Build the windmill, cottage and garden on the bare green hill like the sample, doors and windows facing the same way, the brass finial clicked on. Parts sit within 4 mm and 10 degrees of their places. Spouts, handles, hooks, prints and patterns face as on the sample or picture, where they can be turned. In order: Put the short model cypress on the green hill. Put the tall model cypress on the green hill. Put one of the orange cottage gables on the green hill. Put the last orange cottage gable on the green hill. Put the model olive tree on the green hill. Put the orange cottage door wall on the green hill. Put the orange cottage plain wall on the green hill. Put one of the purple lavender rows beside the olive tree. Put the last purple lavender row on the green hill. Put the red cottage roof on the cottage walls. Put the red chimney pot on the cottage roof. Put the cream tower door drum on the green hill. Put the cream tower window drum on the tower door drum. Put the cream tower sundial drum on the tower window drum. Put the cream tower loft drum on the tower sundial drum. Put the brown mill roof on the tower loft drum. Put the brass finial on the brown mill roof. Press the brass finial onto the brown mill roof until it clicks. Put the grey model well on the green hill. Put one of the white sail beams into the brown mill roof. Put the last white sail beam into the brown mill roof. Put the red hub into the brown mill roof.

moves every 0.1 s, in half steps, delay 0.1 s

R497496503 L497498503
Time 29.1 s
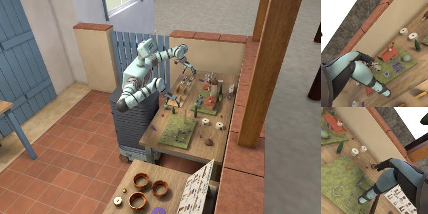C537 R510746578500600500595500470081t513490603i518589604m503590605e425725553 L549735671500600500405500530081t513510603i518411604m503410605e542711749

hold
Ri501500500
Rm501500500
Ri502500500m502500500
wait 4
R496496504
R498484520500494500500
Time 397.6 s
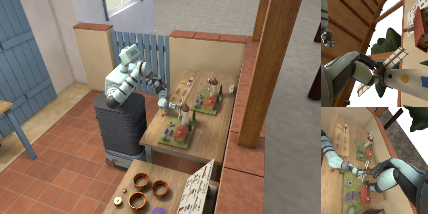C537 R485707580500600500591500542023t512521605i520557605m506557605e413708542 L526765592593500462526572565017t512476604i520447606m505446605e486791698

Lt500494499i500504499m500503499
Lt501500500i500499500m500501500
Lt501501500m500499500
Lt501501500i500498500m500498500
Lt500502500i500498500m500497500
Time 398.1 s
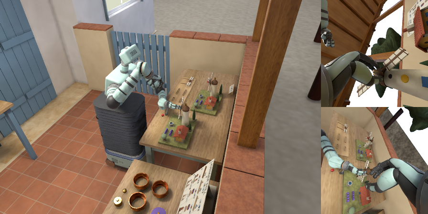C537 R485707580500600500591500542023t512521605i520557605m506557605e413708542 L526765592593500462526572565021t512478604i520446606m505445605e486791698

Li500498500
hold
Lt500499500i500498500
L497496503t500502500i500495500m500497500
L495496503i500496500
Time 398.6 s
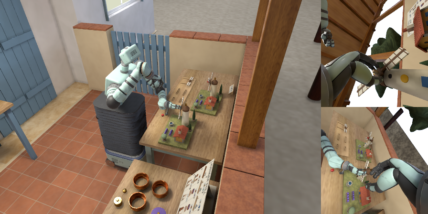C537 R485707580500600500591500542023t512521605i520557605m506557605e413708542 L526765592593500462526572565024t512479604i520443606m505443605e486791698

Lt501504500i500496500m500496500
hold
hold
Lt500501500
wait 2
L484496509
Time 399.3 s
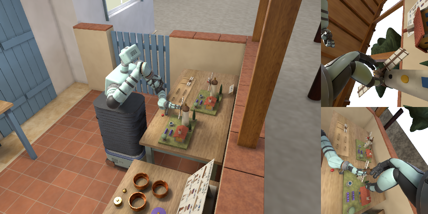C537 R485707580500600500591500542023t512521605i520557605m506557605e413708542 L526765592593500462526572565033t513483604i520438606m505438606e486792698

L470498519
L465498536
L469498556497498503500e490524545
L499500574498494511500e495520554
L532502587500490521500e498516562
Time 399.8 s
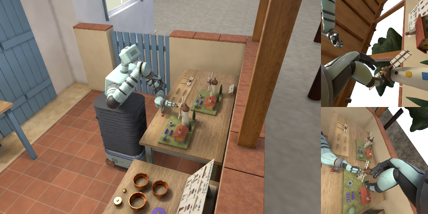C537 R485707580500600500591500542023t512521605i520557605m506557605e413708542 L519765602593502463524573564033t513483604i520438606m505438606e483796704

L548502594499488528500e499512561
L551502591499488531500t500501500m500499500e499506558
L551502591499488531500e502502555
L549502592498488530500i500499500e503498556
L546502592499488531500e503496556
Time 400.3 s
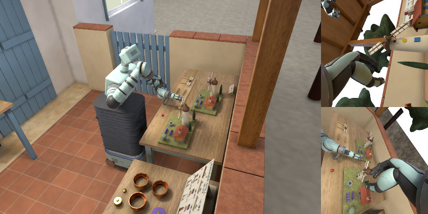C537 R485707580500600500591500542023t512521605i520557605m506557605e413708542 L533768627592528473496575566034t513484604i520438606m505437606e484799721

L545500594500486530500e505490555
L544502595500486530500
L541504595499488531500
L541504595499488531500
L540504597500488530500t500501500m500499500e506474559
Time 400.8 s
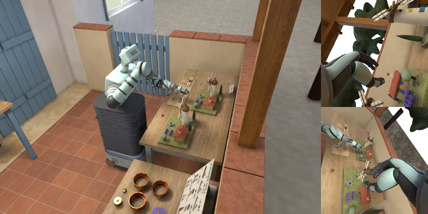C537 R485707580500600500591500542023t512521605i520557605m506557605e413708542 L545770653582554482467570564034t513484604i520437606m505437606e485796738

L537504597500488530500e508468560
L534504597499486531500i500499500e505466558
L531504597499486531500
L531504597499488531500
L530506599500488530500
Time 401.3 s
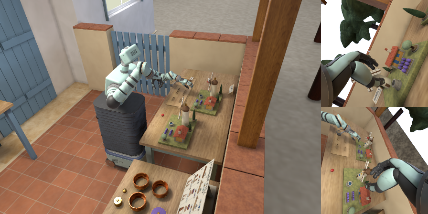C537 R485707580500600500591500542023t512521605i520557605m506557605e413708542 L555773680564576491441556558036t513485604i520436606m505436606e485788755

L527506599502488531500t500501500
L524508599500488533500
L523508601499488531500m500499500
L520508601500488530500
L517508601500488530500
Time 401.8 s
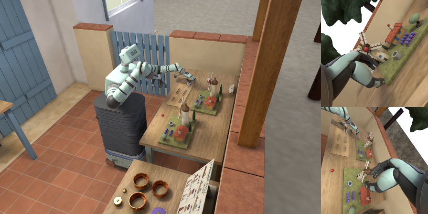C537 R485707580500600500591500542023t512521605i520557605m506557605e413708542 L563776708539592497421535551037t513485604i520436606m505436606e483775772

L514510601499488531500
L510512600500488533500e492462525
L507516600502488531500e494468519
L503518599502490528500e494472516
L497524594501492523500e491484513
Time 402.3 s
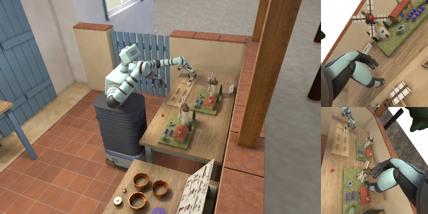C537 R485707580500600500591500542023t512521605i520557605m506557605e413708542 L566781737510599499410510542037t513485604i520436606m505435606e479763781

L494530583501492517500
L491532559
L491528535
L494516516
hold
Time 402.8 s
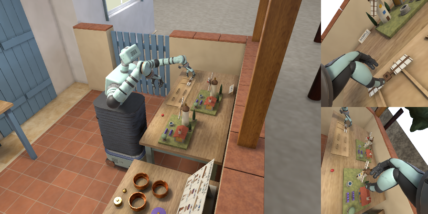C537 R485707580500600500591500542023t512521605i520557605m506557605e413708542 L564790754500600500407500538037t513485604i520436606m505435606e475762784

hold
hold
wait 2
L497494497
L496494496
L497496497
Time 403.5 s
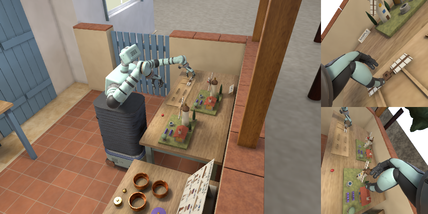C537 R485707580500600500591500542023t512521605i520557605m506557605e413708542 L564790754500600500407500538037t513485604i520436606m505435606e475762784

hold
hold
L499514499m500501500
L497532497t500499500i500502500
L496536499t500495499i500504499m500503499
L497532500t500498500m500503500
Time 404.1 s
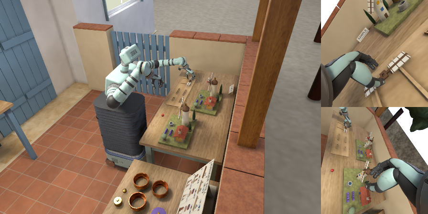C537 R485707580500600500591500542023t512521605i520557605m506557605e413708542 L564795753500600500407500538036t513485604i520437606m505436606e474764784

L497524500t500498500m500502500
L497516500t500495499i500503499m500503499
L497506500500500500500t500499500i500499500m500501499
L499500499t500495499i500502500m500503499
Lt500500501i500500501m500501501
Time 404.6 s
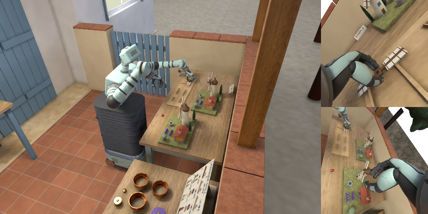C537 R485707580500600500591500542023t512521605i520557605m506557605e413708542 L564800753500600500407500538028t513481604i520441605m505440604e473768783

Lt500498501i500503501m500503501
Lt500498501i500504501m500504501
Lt500496500i500505500m500505500
Lt500495500i500507500m500505500
Lt500497500i500507500m500506500
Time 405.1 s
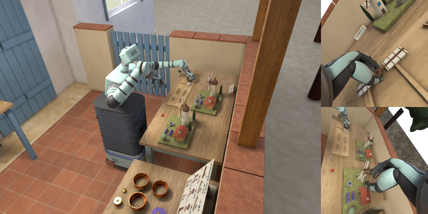C537 R485707580500600500591500542023t512521605i520557605m506557605e413708542 L564800753500600500407500538020t513478605i520445606m505445606e473768783

Lt500497499i500502499m500501499
Lt501491497i499503498m500503498
Lt501485495i499505497m500504497
Lt501485496i499506498m500505498
L497494500i499508498m500506498
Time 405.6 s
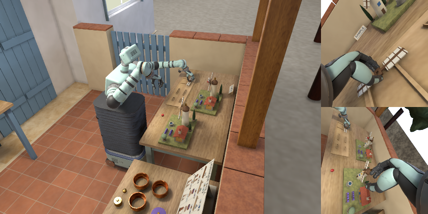C537 R485707580500600500591500542023t512521605i520557605m506557605e413708542 L564800753500600500407500538018t513476604i520446605m505446605e473768783

L497484500
L497472500
L497464500
L499462499
L499474499
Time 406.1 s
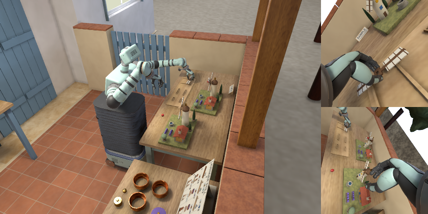C537 R485707580500600500591500542023t512521605i520557605m506557605e413708542 L564795753500600500407500538017t512476604i521447605m505446605e474765784

L497488500
hold
hold
L500476492e511496494
L503452479501504499500e519486493
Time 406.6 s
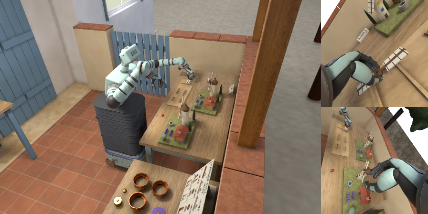C537 R485707580500600500591500542023t512521605i520557605m506557605e413708542 L564792753500600500407500538017t512476604i521447605m505446605e474763784

L503436457508512491500
L504428439517520483500t503487497
L500428425521528479500
L497432417523530477500
L493440411523532475500
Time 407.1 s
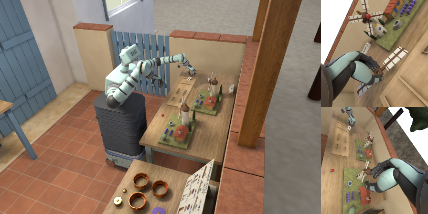C537 R485707580500600500591500542023t512521605i520557605m506557605e413708542 L565775738514598512416506554018t514476605i521447605m505446605e480757782

L489446410521532476500e537498471
L488452409523532477500
L486458404524532476500
L482464403521532476500
L479466403521532476500t501486496
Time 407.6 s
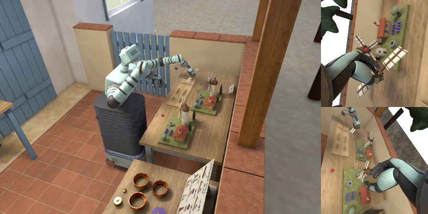C537 R485707580500600500591500542023t512521605i520557605m506557605e413708542 L563762712542587525438507578018t514476605i521447606m505446605e490754775

L476470404523532477500e544510445
L473474404523532477500
L470478404521530476500
L469480403521530476500
L467484404523532477500
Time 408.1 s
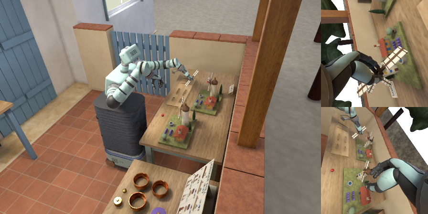C537 R485707580500600500591500542023t512521605i520557605m506557605e413708542 L557754685569568526465499594017t514476605i521447606m505446605e501755760

L466488406524532476500
L463490406524532476500
L460492406523532477500
L459496407521532476500
L458500409521532476500e514512430
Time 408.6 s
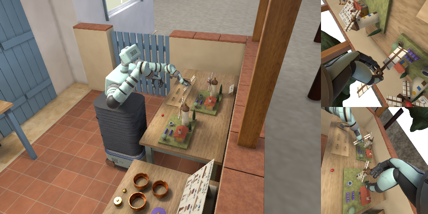C537 R485707580500600500591500542023t512521605i520557605m506557605e413708542 L548751658588544515492482598017t514476605i521447606m505446605e510755741

L457504410523532477500
L457506410523532477500
L455506412523532477500
L453510415524532476500
L451514416524532476500
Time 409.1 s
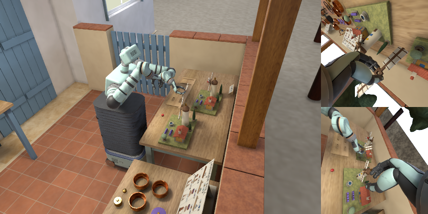C537 R485707580500600500591500542023t512521605i520557605m506557605e413708542 L536753631598521494514459590017t514476605i521447606m505446605e513756722

L450518418523532477500
L450522418523532477500
L452524422523530477500
L455528425516524482500
L462530429511518488500t500486496
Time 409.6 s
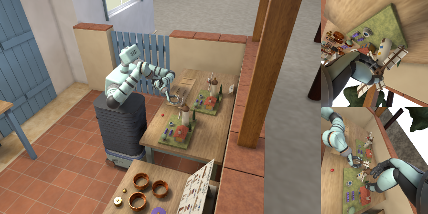C537 R485707580500600500591500542023t512521605i520557605m506557605e413708542 L522759607595503469526436572017t514476605i521447606m505446605e511754704

L480524445507510495500
L496516462
L500508482
L500500497
hold
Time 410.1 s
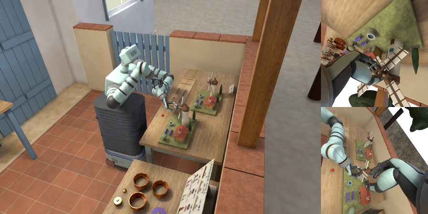C537 R485707580500600500591500542023t512521605i520557605m506557605e413708542 L519765595593501463528432568017t513476605i521447605m505446605e507755693

hold
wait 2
L500498506
hold
hold
L499496504
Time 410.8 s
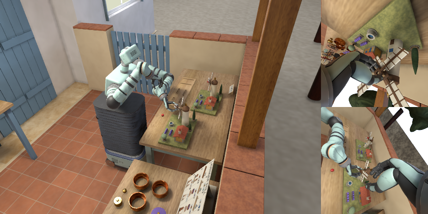C537 R485707580500600500591500542023t512521605i520557605m506557605e413708542 L519765595593501463528432568017t513476605i521447605m505446605e507755693

hold
hold
L501498501501500499500
L504498498503498497500
L507496498
L507496498
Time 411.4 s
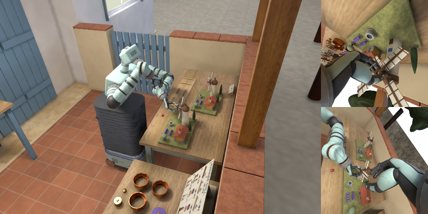C537 R485707580500600500591500542023t512521605i520557605m506557605e413708542 L520765595593501464527431567017t513476605i521447605m505446605e507755693

L506496500
L506496500
Lt502486496
L500498503
hold
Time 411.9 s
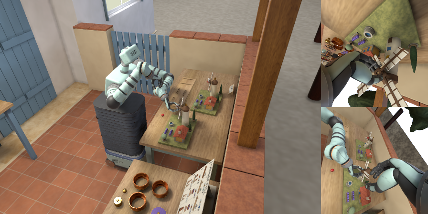C537 R485707580500600500591500542023t512521605i520557605m506557605e413708542 L522765594593501464527431567017t513476605i521447605m505446605e507754692

hold
L504496501
L511496499501500499500
L510496498
L504496498
